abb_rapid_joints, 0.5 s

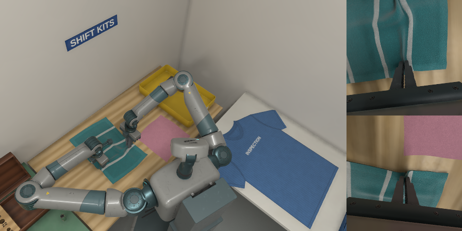R joints 114 6 -115 110 -72 56 -12, 473 74 817, -2 10 -99, -96 -28 -1, 6. L joints 98 62 -98 138 92 -81 1, 424 261 817, 3 -10 -99, -96 -27 0, 4. Torso joints 550. Base. Camera -284 413 2253, 46 -39 -80, -52 -85 11
T_ROB_R: MoveAbsJ [113.8,6.2,-115.4,110.2,-72.3,56.0,-12.2], vmax, fine, tool0;
T_ROB_R: g_MoveTo 5.6;
T_ROB_L: MoveAbsJ [97.9,62.0,-97.5,137.6,92.0,-80.9,1.2], vmax, fine, tool0;
T_ROB_L: g_MoveTo 4.2;
Set_torso [549.6];
Set_base [0.0,0.0,0.0];

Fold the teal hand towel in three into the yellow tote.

T_ROB_R: MoveAbsJ [121.5,9.6,-107.9,105.1,-60.9,65.8,-20.5], vmax, fine, tool0;
T_ROB_R: g_MoveTo 4.3;
T_ROB_L: MoveAbsJ [110.5,60.5,-91.6,131.7,107.6,-89.3,-2.1], vmax, fine, tool0;
T_ROB_L: g_MoveTo 0.0;
Set_torso [548.5];
Set_base [0.0,-0.1,0.0];
